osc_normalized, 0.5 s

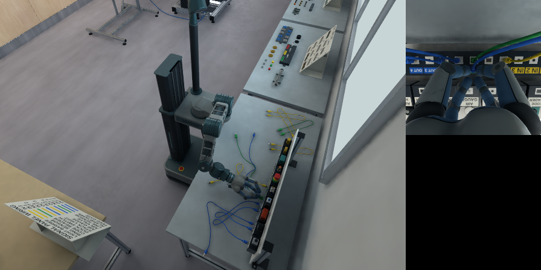R 593 -415 95, 96 -2 -28, 21 70 68, 15, tips 0 -19 157, 20 0 157, 0 15 155, -17 0 155. Base. Camera 551 -1026 1385, -25 54 -81, 91 42 -1

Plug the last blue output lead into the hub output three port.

[0.028, 0.002, -0.028, -0.009, -0.011, 0.014, 0.78, 0.000, -0.022, 0.007, 0.035, -0.006, 0.013, 0.000, 0.010, -0.001, 0.007, 0.000, 0.000, 0.000, 0.000, 0.000]
